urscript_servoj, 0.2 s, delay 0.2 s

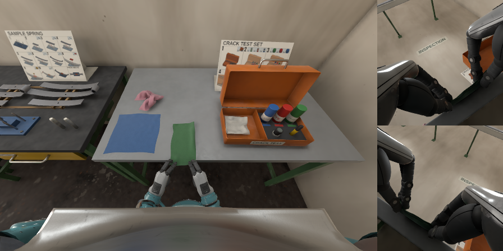R joints 5 23 -78 85 -116 -68 131, 316 -11 830, 85 36 -38, 37 11 92, 0, tips 15 38 125, 19 51 126, 5 51 126. L joints 9 33 -84 89 -111 -73 134, 316 72 831, 85 -36 -39, -38 10 -92, 0, tips 16 -39 126, 25 -49 125, 4 -51 126. Torso joints 353. Base. Head 0 54. Camera 126 0 1399, 58 0 -81, 0 -100 0
servoj([0.0902, 0.3976, -1.3555, 1.4760, -2.0209, -1.1845, 2.2850]) # right
rq_move(255) # right
set_thumb([0.015, 0.038, 0.125]) # right
set_index([0.019, 0.051, 0.126]) # right
set_middle([0.005, 0.051, 0.126]) # right
servoj([0.1591, 0.5764, -1.4578, 1.5614, -1.9414, -1.2750, 2.3398]) # left
rq_move(255) # left
set_thumb([0.016, -0.039, 0.126]) # left
set_index([0.025, -0.049, 0.125]) # left
set_middle([0.004, -0.051, 0.126]) # left
set_torso([0.353])
set_base([0.000, 0.000, 0.0000])
set_head([0.0012, 0.9479])

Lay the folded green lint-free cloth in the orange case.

servoj([0.0834, 0.4228, -1.3378, 1.5566, -1.9767, -1.1333, 2.2377]) # right
rq_move(253) # right
set_thumb([0.017, 0.063, 0.116]) # right
set_index([0.020, 0.034, 0.119]) # right
set_middle([0.005, 0.043, 0.122]) # right
servoj([0.1560, 0.5987, -1.4427, 1.6303, -1.9022, -1.2372, 2.2981]) # left
set_thumb([0.017, -0.064, 0.116]) # left
set_index([0.019, -0.035, 0.119]) # left
set_middle([0.005, -0.044, 0.122]) # left
